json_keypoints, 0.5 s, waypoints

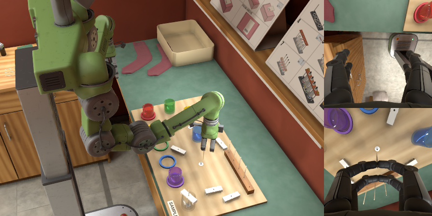R 514 -140 124, 0 0 -100, 50 87 0, 0, tips 18 -8 130, 18 6 130, -18 6 130, -18 -6 130. L 216 456 205, 0 0 -100, 0 -100 0, 126, tips 18 74 147, 18 -74 147, -18 -74 147, -18 74 147. Base. Camera 15 -1151 1301, 21 73 -65, 96 -29 -2
{"right": {"points": [513.9, -139.8, 244.3, 509.0, -148.4, 124.3, 519.1, -131.1, 124.3], "thumb": [17.9, -7.9, 129.6], "index": [18.4, 5.9, 129.6], "middle": [-18.4, 5.6, 129.7], "ring": [-18.4, -6.0, 129.6]}, "left": {"points": [216.3, 455.7, 325.1, 216.0, 382.5, 205.2, 216.0, 528.6, 205.0], "thumb": [18.4, 74.0, 146.6], "index": [18.4, -74.1, 146.5], "middle": [-18.4, -74.1, 146.5], "ring": [-18.4, 74.1, 146.5]}, "base": [0.0, 0.0, 0.000]}

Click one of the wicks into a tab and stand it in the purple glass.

{"right": {"points": [506.6, -135.9, 220.7, 501.4, -144.0, 100.7, 511.3, -126.6, 100.7], "thumb": [18.0, 0.1, 124.4], "index": [18.4, -7.0, 121.4], "middle": [-18.4, -6.6, 120.7], "ring": [-18.4, 6.2, 120.7]}, "left": {"points": [216.2, 454.7, 325.5, 216.0, 381.6, 205.5, 216.1, 527.7, 205.5]}, "base": [-0.2, 0.1, 0.000]}
